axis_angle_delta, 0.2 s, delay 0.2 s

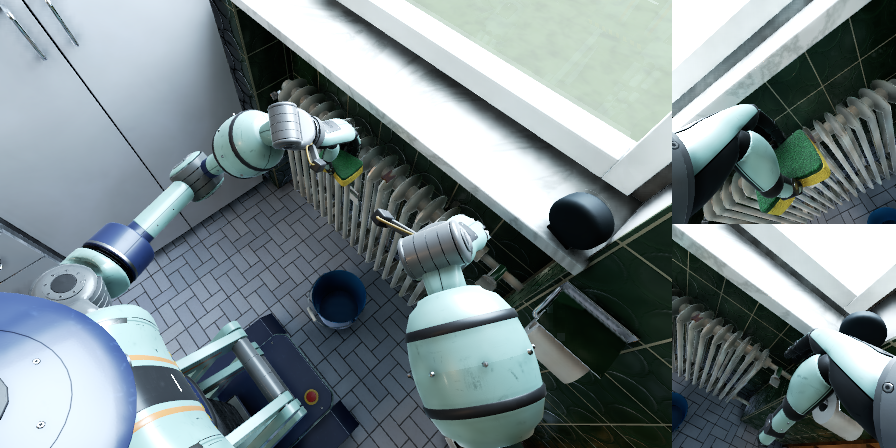R 570 -132 981, 0 0 -100, 100 0 0, 96, tips 15 -12 123, 21 106 124, 4 106 125, -13 107 122. L 620 178 898, 10 1 -99, -99 0 -10, 44, tips 16 -13 125, 21 -73 126, 4 -72 125, -13 -68 122. Camera 269 -204 1554, 31 36 -88, 75 -66 0

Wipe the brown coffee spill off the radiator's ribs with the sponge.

right position: 0.0 0.0 -4.1; rotation: 0.66 -0.63 -0.41 0.1
left position: 0.0 0.0 -4.2; gripper: 2.9; thumb: -0.1 -0.8 0.0; index: 0.0 0.3 0.0; middle: 0.0 0.1 0.0; ring: 0.0 0.3 -0.1
